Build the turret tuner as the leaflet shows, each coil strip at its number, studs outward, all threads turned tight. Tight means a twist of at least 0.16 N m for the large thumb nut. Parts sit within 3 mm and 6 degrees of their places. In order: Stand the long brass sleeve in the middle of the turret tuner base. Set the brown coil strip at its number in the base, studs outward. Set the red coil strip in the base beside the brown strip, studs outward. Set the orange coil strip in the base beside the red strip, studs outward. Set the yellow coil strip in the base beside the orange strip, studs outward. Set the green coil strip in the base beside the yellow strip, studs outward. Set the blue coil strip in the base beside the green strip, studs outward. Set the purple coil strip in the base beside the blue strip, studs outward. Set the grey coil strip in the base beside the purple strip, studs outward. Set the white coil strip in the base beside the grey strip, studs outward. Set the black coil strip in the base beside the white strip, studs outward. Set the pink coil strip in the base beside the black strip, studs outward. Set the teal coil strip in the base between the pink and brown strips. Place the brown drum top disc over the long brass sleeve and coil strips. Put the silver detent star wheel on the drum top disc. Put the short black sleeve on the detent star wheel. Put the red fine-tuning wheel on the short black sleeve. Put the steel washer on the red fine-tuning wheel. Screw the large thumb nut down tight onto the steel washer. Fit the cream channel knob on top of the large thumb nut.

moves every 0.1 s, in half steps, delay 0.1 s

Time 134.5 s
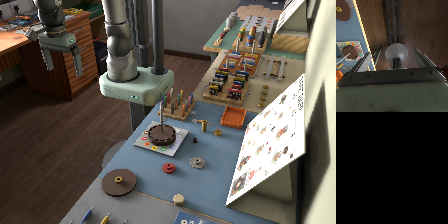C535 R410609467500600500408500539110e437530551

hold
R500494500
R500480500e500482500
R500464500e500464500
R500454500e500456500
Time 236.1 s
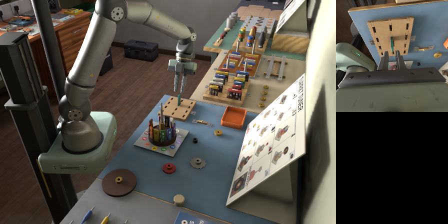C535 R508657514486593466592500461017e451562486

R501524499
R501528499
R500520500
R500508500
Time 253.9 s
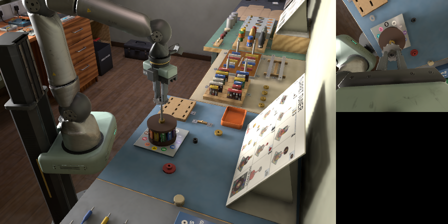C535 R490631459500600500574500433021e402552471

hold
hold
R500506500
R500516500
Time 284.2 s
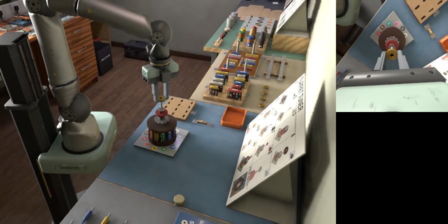C535 R490632459500600500588500548028e403552471

R500512500
R500522500
R500530500
R500526500
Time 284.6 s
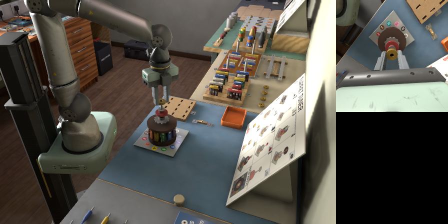C535 R490637459500600500588500548028e404551471

R500516500
R500508500
hold
hold
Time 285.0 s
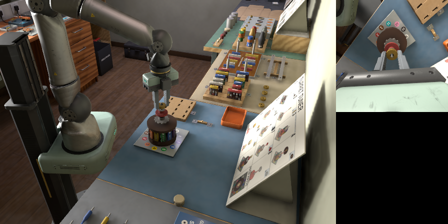C535 R490639459500600500588500548028e405551471

hold
hold
hold
R497502500500522500492
R497502500501548501500
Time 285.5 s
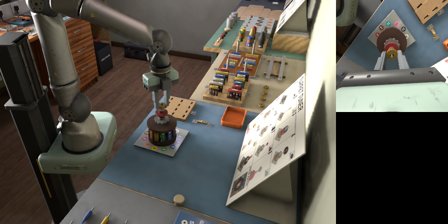C535 R490639459501600500591500542028e405551471

R497502500501576501500
R497502500500598500500
R497502500501608501500
R497502500501610501500
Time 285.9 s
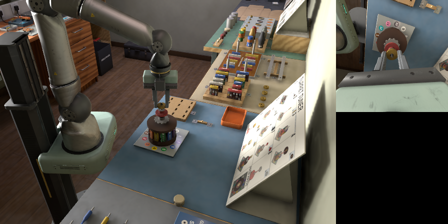C535 R490639459500600500597500475028e405551472

R497502500500610500500
R497502500500610500500
R499502499501612501500
R499502499501610501500
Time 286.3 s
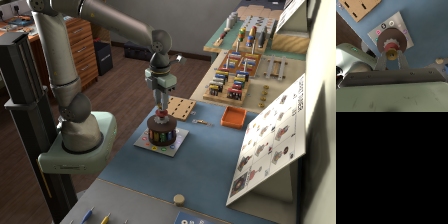C535 R490639459500600500555500417028e405551473

R499502499500610500500
R499502499500612500500
R499502499501612501500
R499502499501610501500
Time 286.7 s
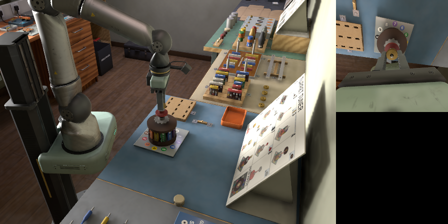C535 R490639459500600500474500403028e405551474

R499502499500610500500
R499502499500610500500
R499502499500610500500
R499502499500610500500
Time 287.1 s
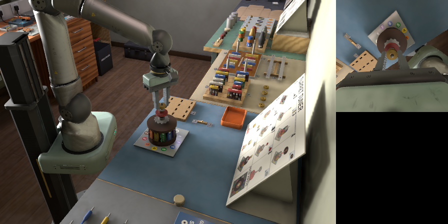C535 R490639459500600500411500454028e406551474

R499502499501610499500
R499502499500612500500
R499502499500612500500
R499502499500610500500
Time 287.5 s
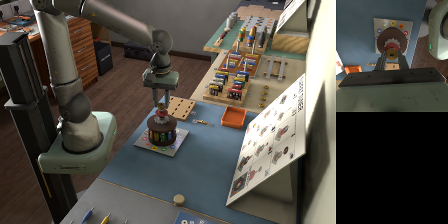C535 R490639459500600500407500536028e406551475

R497502497500610500500
R497502497500606500500
R497502497500588500500
R497502500500562500500
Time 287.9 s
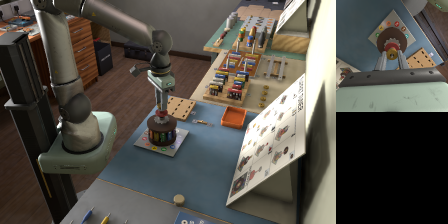C535 R490639459500600500461500592028e406552476

R497502500500534500500
R497502500500508500510
R497502500500478500509
R497502500500450500500
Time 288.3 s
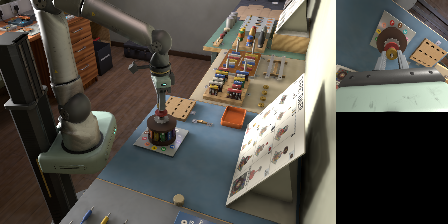C535 R490640459500600500478500597038e406552477

R500500500500420500500
R501500499500398500500
R501500499500388500500
R500500500500386500500
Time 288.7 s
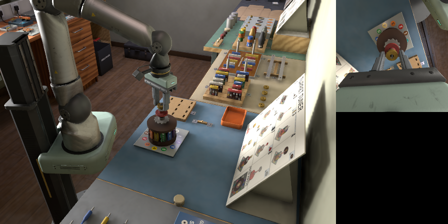C535 R490640459500600500423500564037e406552476

R500500500500386500500
R500500500500388500500
R500500500500388500500
R500500500500386500500
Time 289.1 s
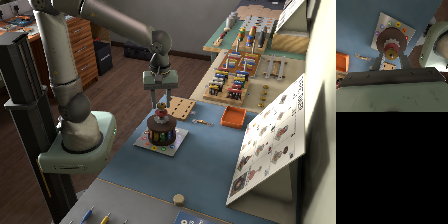C535 R490640459500600500402500482037e406551475

R500500500500386500500
R500500500500388500500
R500500500499388499500
R500500500499386499500
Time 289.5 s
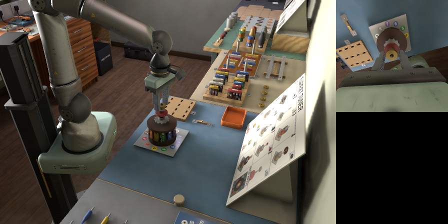C535 R490640459500600500450500413037e406551473

R500500500500386500500
R500500500500388500500
R500500500500388500500
R500500500500386500500
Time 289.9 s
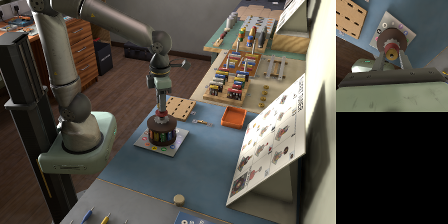C535 R490640459500600500544500410037e405551472

R500500500500386500500
R499500499499388499500
R500500500499388499500
R500500500500386500500
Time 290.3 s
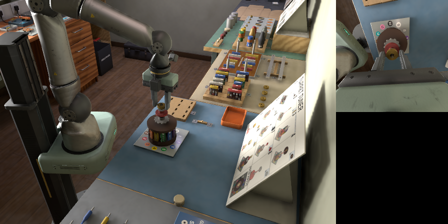C535 R490640459500600500597500476037e405551471

R500500500500386500500
R500500500500390500500
R500500500500412500500
R500500500500436500500
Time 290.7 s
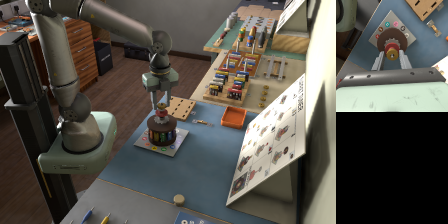C535 R490640459500600500588500547037e405551470

R500500500499466499500
hold
hold
R500500500500524500484
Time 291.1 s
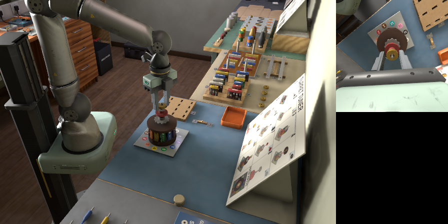C535 R490640459500600500576500565037e405551470

R500500500501552501500
R499500499501582501500
R499500499500604500500
R499500499500612500492
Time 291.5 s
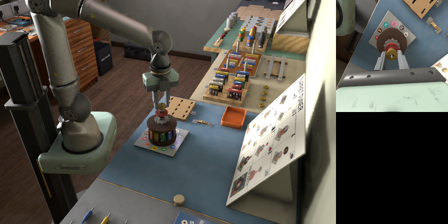C535 R490640459500600500599500512028e405551470

R499500499500612500500
R499500499500614500500
R499500499501614501500
R499500499501614501500
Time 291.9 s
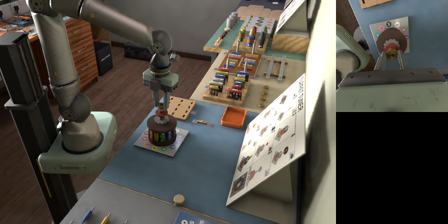C535 R490640459501600500580500441028e405551471

R499500499501614501500
R499500499501614501500
R499500499501614501500
R497500500501614501500e503500511
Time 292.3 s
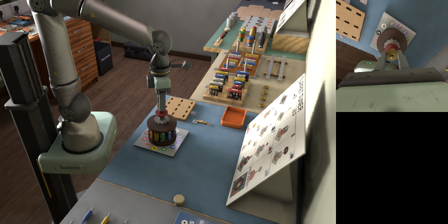C535 R490640459500600500496500400028e405551472

R497500500501614501500
R497500500501614501500
R497500500501614501500
R497500500500614500500
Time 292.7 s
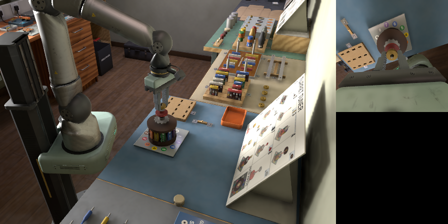C535 R490640459500600500428500431028e406551474

R497500500500614500500
R497500500501614499500
R497500500501614499500
R497500500500614500500
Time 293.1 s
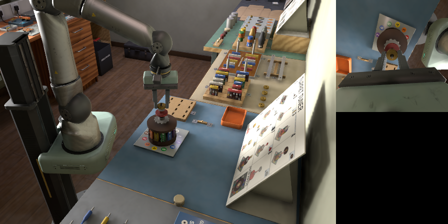C535 R490640459500600500402500521028e406551475

R499500499500614500500
R499500499500614500500
R499500499500610500500
R499500499500590500500
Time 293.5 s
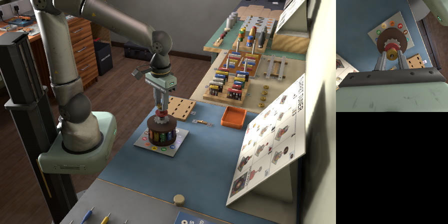C535 R490640459500600500452500588028e406551476

R499500499500564500500
R499500499500536500500
R499500499500508500510
R499500499500476500509
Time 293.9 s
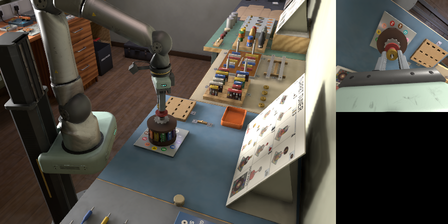C535 R490640459500600500481500598028e406552477

R499500499500448500500
R501500501500420500500
R500500500500398500500
R500500500500388500500
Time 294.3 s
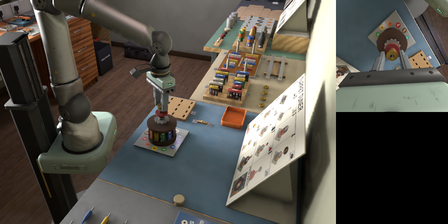C535 R490640459500600500438500579037e406551476

R500500500500386500500
R500500500500388500500
R500500500500388500500
R500500500500386500500
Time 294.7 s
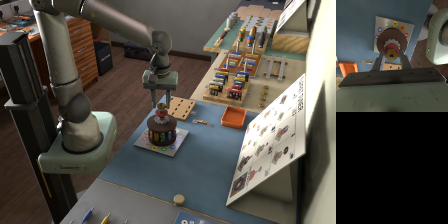C535 R490640459500600500400500504037e406551475

R500500500500386500500
R500500500500388500500
R500500500500388500500
R500500500500386500500
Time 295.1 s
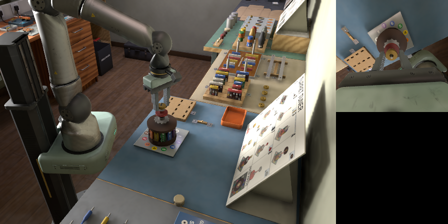C535 R490640459500600500433500426037e406551474

R500500500500386500500
R500500500500388500500
R500500500499388499500
R500500500499386499500
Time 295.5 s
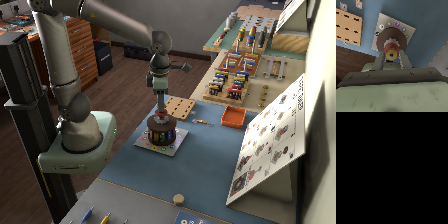C535 R490640459500600501513501401037e406551473

R500500500500386500500
R500500500500386500500
R500500500500388500500
R500500500500388500500
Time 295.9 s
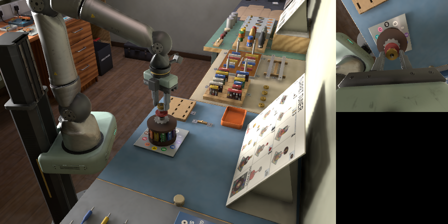C535 R490640459500600500584500446037e405551471

R500500500499386499500
R500500500499386499500
R500500500500392500500
R500500500500412500500
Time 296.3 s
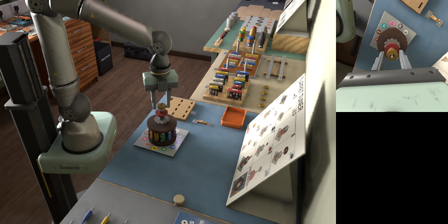C535 R490640459500600500596500529037e405551470

R500500500500436500500
R500500500500466500500
R500500500500488500500
hold
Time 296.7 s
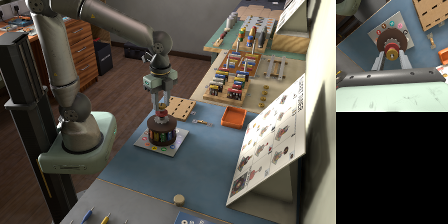C535 R490640459500600500576500565037e405551470

hold
R500500500500526500484
R500500500500554500500
R499500499500582500500
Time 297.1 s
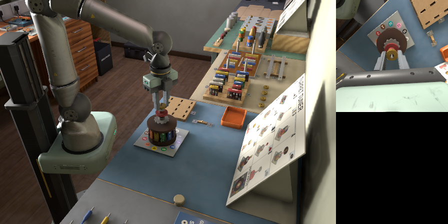C535 R490640459500600500584500554028e405551470

R499500499500602500500
R499500499500612500492
R499500499500614500500
R499500499501614501500
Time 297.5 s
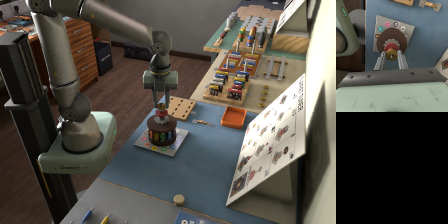C535 R490640459500600500598500480028e405551471

R499500499501616501500
R499500499500616500500
R499500499501614501500
R499500499501614501500
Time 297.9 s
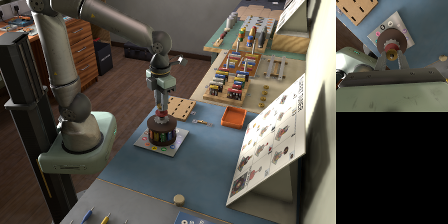C535 R490640459501600500548500412028e405551472

R497500500501614501500
R497500500501614501500e501500513
R497500500501616501500
R497500500501616501500
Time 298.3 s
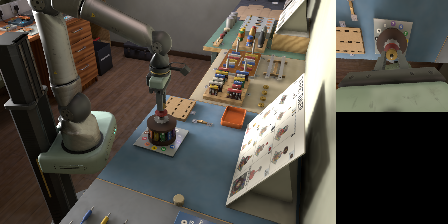C535 R490640459500600500464500407028e406551473

R497500500501614501500
R497500500501614501500
R497500500500614500500
R497500500500614500500
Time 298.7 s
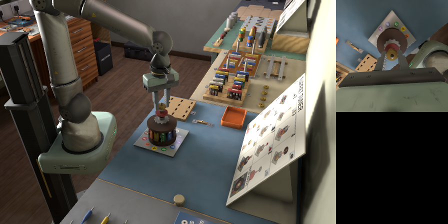C535 R490640459500600500403500478028e406551475

R497500500501616499500
R497500500501616499500
R497500500500614500500
R499500499501614501500
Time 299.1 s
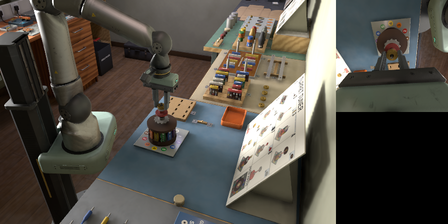C535 R490640459500600500414500551028e406551476

R499500499501610501500
R499500499500590500500
R499500499500566500500
R499500499500536500500
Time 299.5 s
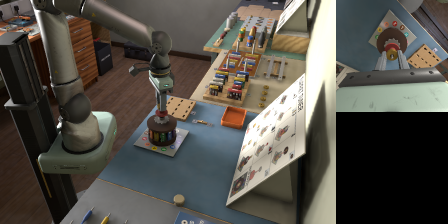C535 R490640459501600500471500596028e406552477

R499500499500508500510
R499500499500478500509
R499500499500450500500
R501500501500422500500
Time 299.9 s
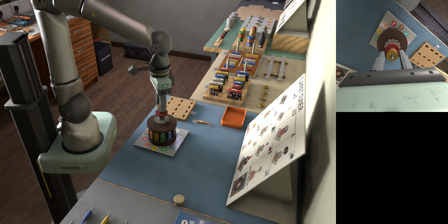C535 R490640459501600500462500593037e406552477

R500500500500398500500
R500500500500388500500
R500500500500388500500
R500500500500388500500
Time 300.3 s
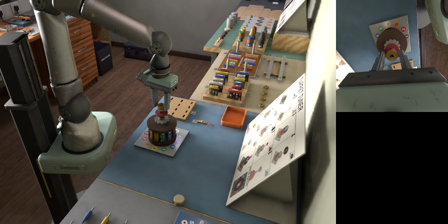C535 R490640459500600501411500545037e406551476

R500500500500386500500
R500500500499386499500
R500500500499386499500
R499500501500388500500
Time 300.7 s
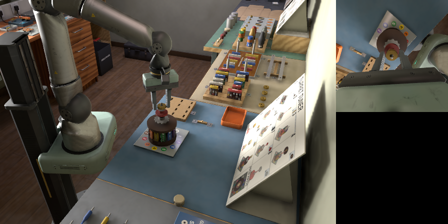C535 R490640459500600500408501461037e406551474

R500500500500388500500
R500500500500386500500
R500500500500386500500
R500500500500388500500
